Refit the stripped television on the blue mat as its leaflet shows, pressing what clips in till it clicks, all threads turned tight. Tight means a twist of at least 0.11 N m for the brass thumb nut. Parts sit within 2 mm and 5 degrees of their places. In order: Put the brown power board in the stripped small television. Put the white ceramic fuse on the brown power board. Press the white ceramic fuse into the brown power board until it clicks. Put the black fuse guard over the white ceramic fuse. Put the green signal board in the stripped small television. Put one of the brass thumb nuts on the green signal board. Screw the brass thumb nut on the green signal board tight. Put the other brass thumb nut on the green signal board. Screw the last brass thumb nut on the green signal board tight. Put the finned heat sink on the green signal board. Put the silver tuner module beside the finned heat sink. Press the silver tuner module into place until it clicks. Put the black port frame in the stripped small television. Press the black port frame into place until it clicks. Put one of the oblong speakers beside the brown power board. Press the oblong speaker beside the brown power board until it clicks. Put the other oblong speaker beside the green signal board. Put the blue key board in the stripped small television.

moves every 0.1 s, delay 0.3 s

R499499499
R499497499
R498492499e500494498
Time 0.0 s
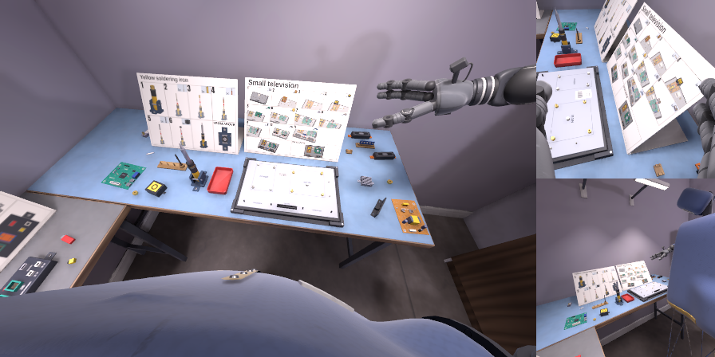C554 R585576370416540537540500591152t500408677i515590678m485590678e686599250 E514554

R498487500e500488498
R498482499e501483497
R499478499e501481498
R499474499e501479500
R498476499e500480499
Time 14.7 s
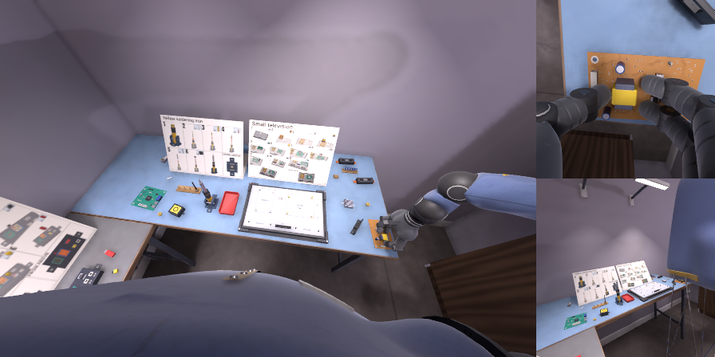C554 R625693311500600500510500600031t500473677i515526678m485526678e694547252 E514554

Rt500505500i500496500m500495500e501504495
R499499498e502507493
Rt500505500i500496500e502506494
Rt500499500i500496500m500495500
R498499500t500501500i500499500m500499500
Rt500512496i500493498m500492498
Rt500523490i500486494m500485494
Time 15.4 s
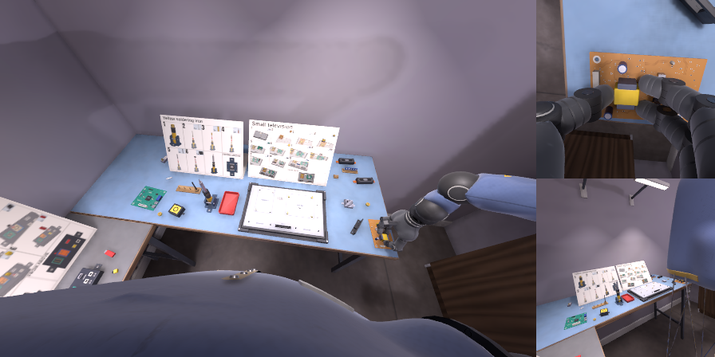C554 R625693311500600500510500600024t500476677i515523678m485522678e694549250 E514554

R499497499t500529486i500479491m500479491
R499489499t500527487m500479491e503504489
R499479500i500479492m500478491e503506481
R499468500e504503479
R499458500e503494481
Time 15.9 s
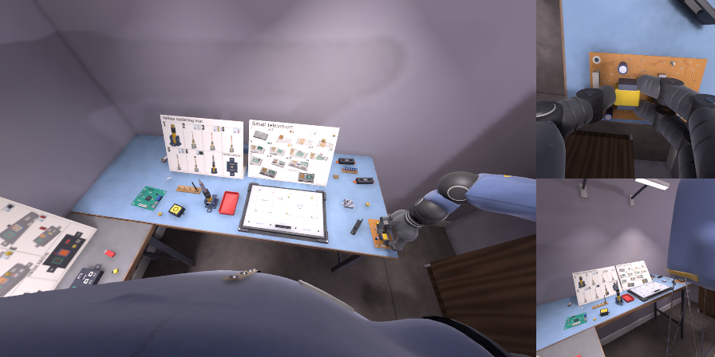C554 R625692311500600500510500600019t500480676i515521677m485521678e694549250 E514554

R498448500e502486483
R496441501e501481486
R490439502e500480493
R482444504e498478506
R472470505e495480525
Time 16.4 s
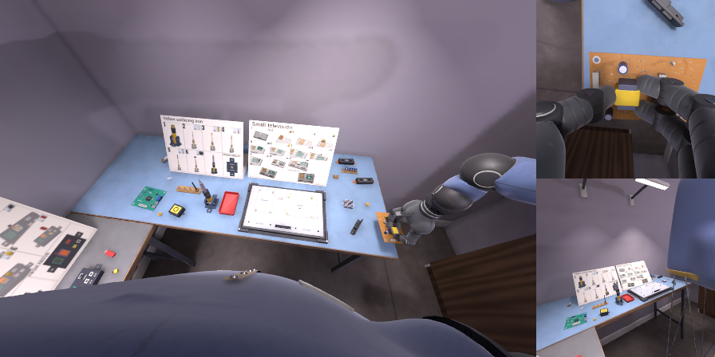C554 R625670311500600501510499600019t500480675i515521677m485520678e695547240 E514554

R468497506e493488536
R479505504e494496525
R492501501
R498498498
hold
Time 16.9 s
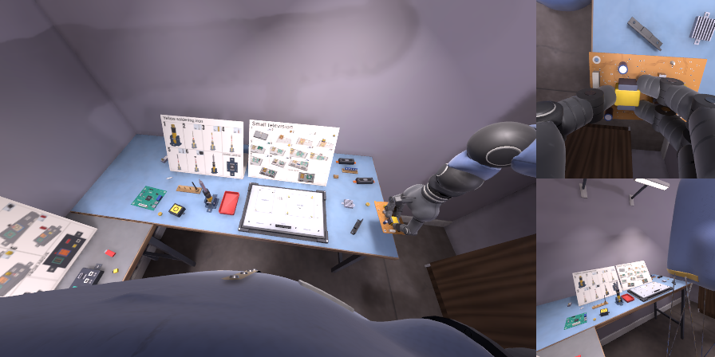C554 R614654314500600500509500600019t500480675i515521677m485520678e694536249 E514554

hold
hold
R498498501
R498498501
hold
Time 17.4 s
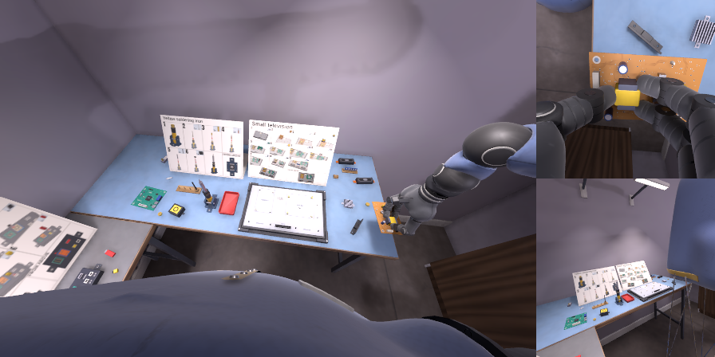C554 R613654314500600500509500600019t500480675i515521677m485520678e693536251 E514554

hold
B500500501
B501501508
B503502521
B504503534
B505505547
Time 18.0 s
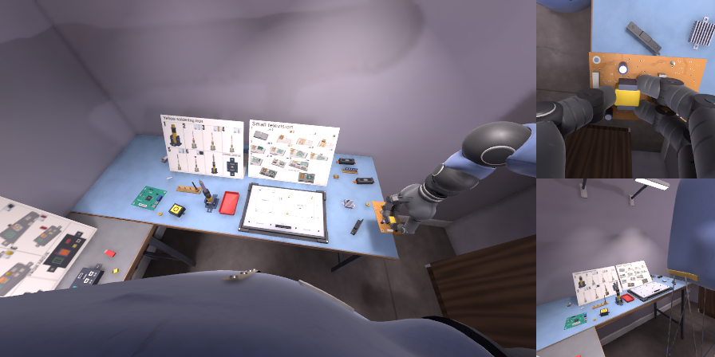C554 R613654314500600500509500600019t500480675i515521677m485520678e693536251 E514554

R498499500 B507506558
B508506565
B508507570
B508507571
B508507568
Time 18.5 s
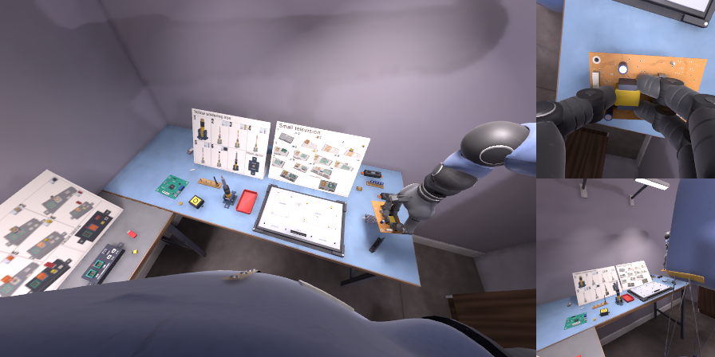C554 R612654314500600500509500600019t500480675i515521677m485520678e694536247 E514554

B507506563
B506505554
R499498498 B505505543
B504503529
B502501515
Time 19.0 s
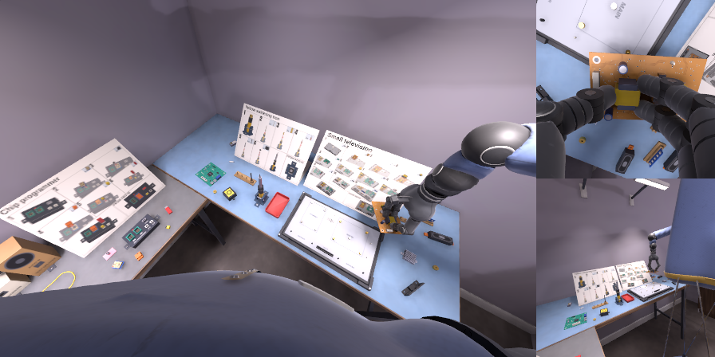C554 R613654314500600500509500600019t500480675i515521677m485520678e694536247 E514554

hold
hold
hold
hold
R494496501500494500500 B500500500
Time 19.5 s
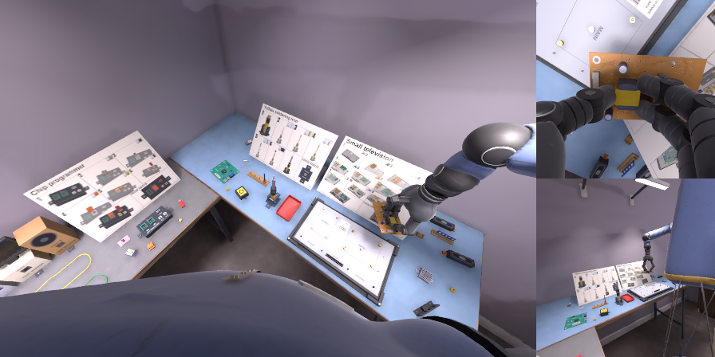C554 R613654313500600500509500600019t500480675i515521677m485520678e693536251 E514554

R490493501500486500500
R485492502500477500500
R480494503500470500500e495494518
R479496504500463500500e493494522
R479496505500459500500e494496520
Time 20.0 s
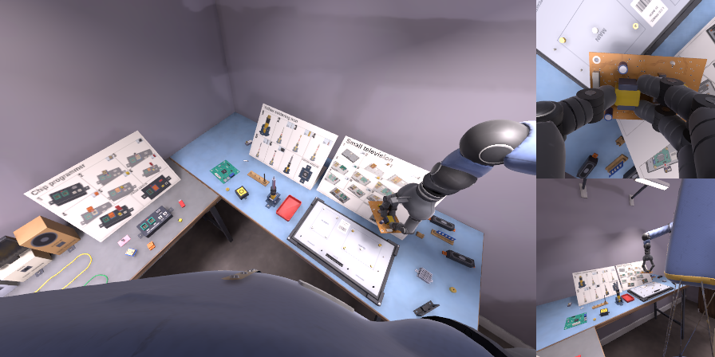C554 R610653314500600500494500600019t500480675i515521677m485520678e692535253 E514554

R480497504501458500500t500525489i500478491m500477490e494497517
R481498502501457500500e495498515
R483498502500457501500e493498514
R484498503500457501500e493498513
R484497503500456500500
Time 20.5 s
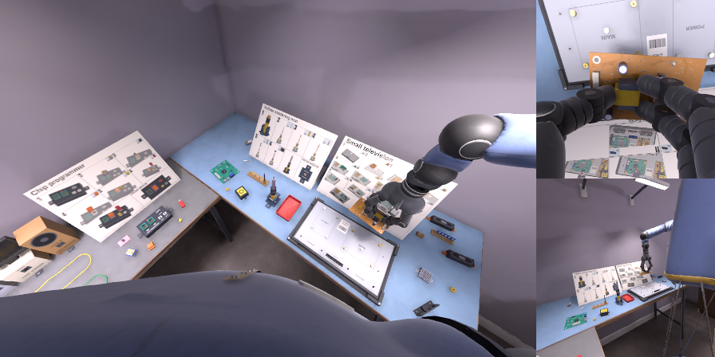C554 R599651317500600501427500569019t500479676i515521677m485520678e688532267 E514554

R484498502500457500500
R484499502500457500500e495500513
R485498502500457501500e494498511
R484498502500456501500e494499511
R485499502500457500500e493501513
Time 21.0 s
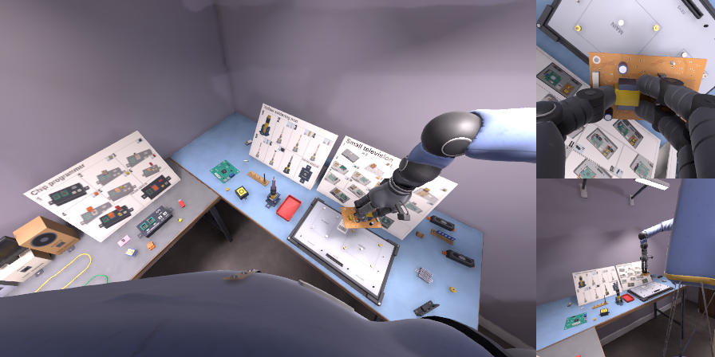C554 R591651318500600500400500492019t500479676i515521677m485520678e684530278 E514554

R486499502501457500500e494501511
R486499502500457501500e495501509
R486500502500456501500e493501510
R485501502500456500500
R485500502501457500500
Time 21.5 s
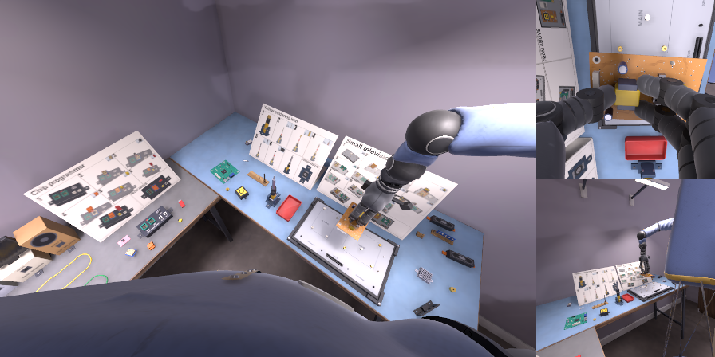C554 R583651320500600500440500420019t500479676i515521677m485520678e679529287 E514554

R486501502500457501500e493502510
R486502502500457500500e493501512
R486503502500456500500e493504512
R486504502500456501500e493505510
R486505502500457501500e492505511
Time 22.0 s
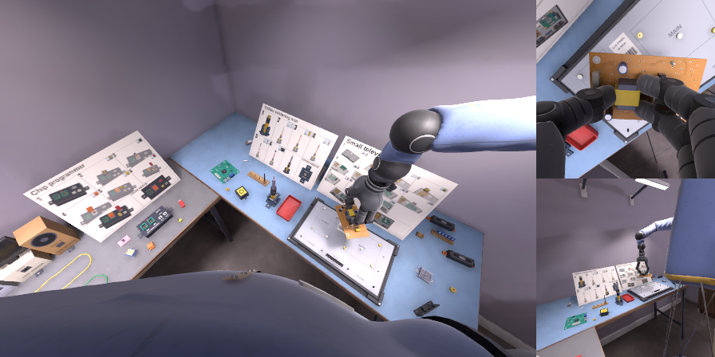C554 R576653322500600500521500402019t500479676i515521677m485520678e673528297 E514554

R487506502501456500500e492506512
R488508501501457500500e492508511
R488509501500457501500e492509509
R488510501500457501500e493510509
R489512501500456500500e494512510
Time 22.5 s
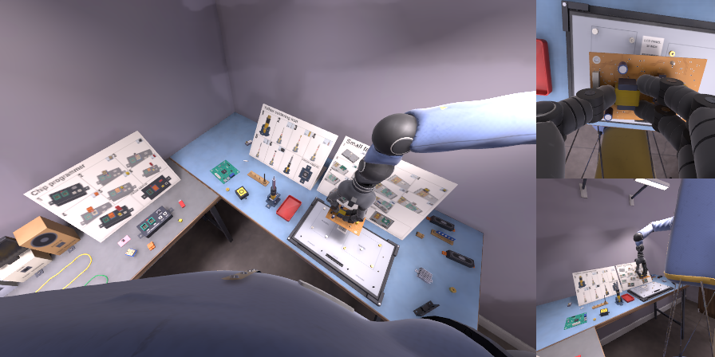C554 R569657323500600500587500451019t500479676i515521677m485520678e667530306 E514554

R490514501500456500500e493512510
R491517501500457501500e494516507
R493518501500458501500e497516505
R495521499500461500500e498518505
R497523499501467500500e499520503
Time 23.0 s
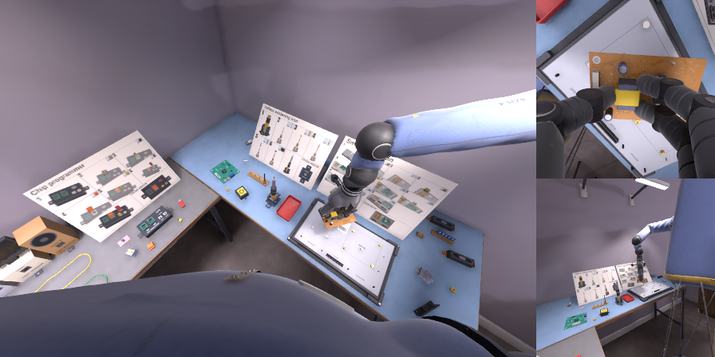C554 R564664324500600499594500533019t500479676i515521677m485520678e661535314 E514554

R497521499501480501500e501517500
R498516499e501514499
R499508500e503510497
R499501499
R499498499500500500500
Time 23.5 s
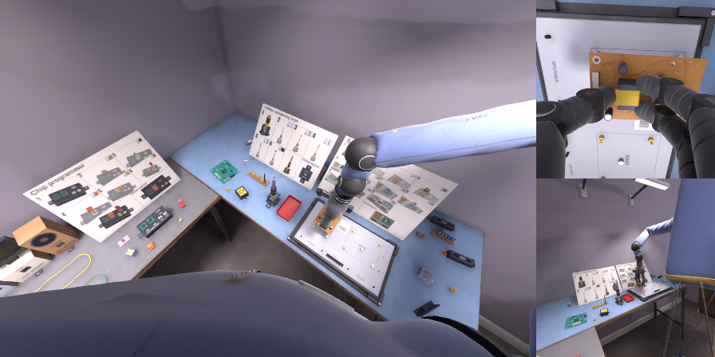C554 R562676324500600500562500579019t500479676i515521677m485520678e658544318 E514554

hold
R499499499
R497504496501499500500
R495509493502499501500
R496507495
